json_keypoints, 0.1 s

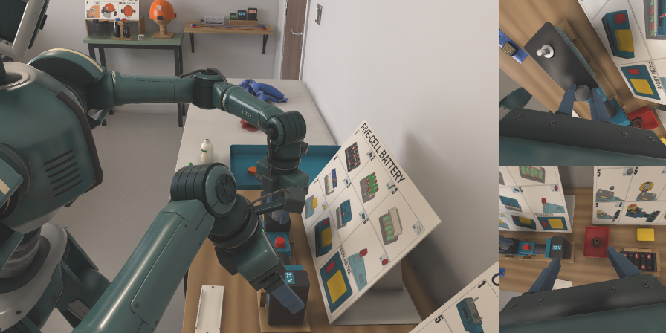R 473 -200 1077, 52 13 -84, 26 -97 0, 88. L 506 72 985, 0 0 -100, 64 -77 0, 26. Base. Camera 390 -604 1511, 6 86 -51, 100 -5 4
{"right": {"points": [410.5, -216.3, 1178.7, 458.9, -148.1, 1077.2, 486.6, -252.1, 1077.5]}, "left": {"points": [506.5, 72.0, 1105.3, 521.1, 53.9, 985.3, 491.5, 89.4, 985.2]}, "base": [0.0, 0.0, 0.000]}

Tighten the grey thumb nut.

{"right": {"points": [410.5, -216.3, 1178.7, 458.8, -148.1, 1077.2, 486.5, -252.1, 1077.6]}, "left": {"points": [506.7, 71.8, 1105.3, 508.0, 61.8, 985.3, 504.6, 81.5, 985.3]}}
